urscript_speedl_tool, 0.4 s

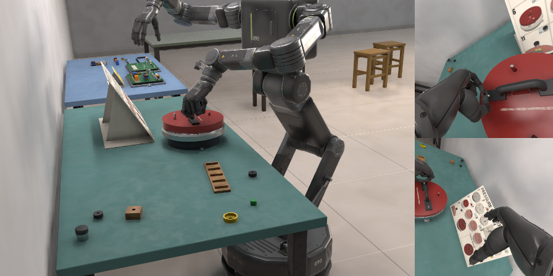R -253 251 1932, 0 100 0, -54 0 -84, 96, tips 15 -12 123, 21 106 124, 4 106 125, -13 107 122, -28 104 102. L -69 493 1586, 0 100 0, 80 0 60, 4, tips 18 -33 106, 18 -59 108, 6 -45 64, -10 -41 58, -22 -41 52. Base. Camera 609, -2 34 94, 100 5 0

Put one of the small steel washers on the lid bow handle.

speedl(in_tool([0.000, 0.000, 0.000, 0.00, 0.00, 0.00]), a=5) # right
rq_move(0) # right
set_thumb([0.000, 0.000, 0.000]) # right
set_index([0.000, 0.000, 0.000]) # right
set_middle([0.000, 0.000, 0.000]) # right
set_ring([0.000, 0.000, 0.000]) # right
set_little([0.000, 0.000, 0.000]) # right
speedl(in_tool([0.000, -0.001, 0.024, 0.00, 0.00, 0.00]), a=5) # left
rq_move(255) # left
set_thumb([0.000, 0.000, 0.000]) # left
set_index([0.000, 0.000, 0.000]) # left
set_middle([0.000, 0.000, 0.000]) # left
set_ring([0.000, 0.000, 0.000]) # left
set_little([0.000, 0.000, 0.000]) # left
set_base([0.000, 0.000, 0.000])
